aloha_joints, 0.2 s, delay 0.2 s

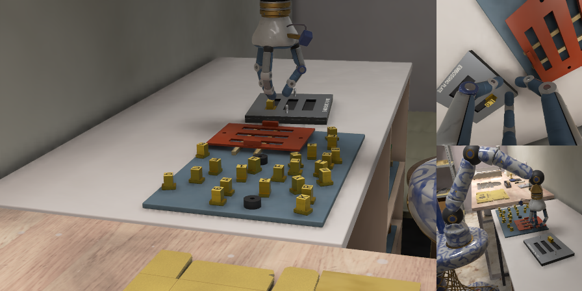R joints -3 24 -22 98 10 60 -46, 506 -115 78, 0 0 -100, 91 41 0, 25, tips 0 -21 147, 17 10 146, -17 10 146. Torso joints 462. Base. Camera 165 1185 395, 32 -90 -31, -94 -33 -3
[-0.045, 0.410, -0.381, 1.708, 0.172, 1.052, -0.811, 0.17, 0.000, -0.021, 0.147, 0.017, 0.010, 0.146, -0.017, 0.010, 0.146, 0.462, 0.000, 0.000, 0.000]

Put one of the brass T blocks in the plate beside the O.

[-0.107, 0.281, -0.225, 1.877, 0.076, 0.991, -1.208, 0.17, 0.000, -0.020, 0.147, 0.017, 0.010, 0.146, -0.017, 0.010, 0.146, 0.462, 0.000, 0.000, 0.000]
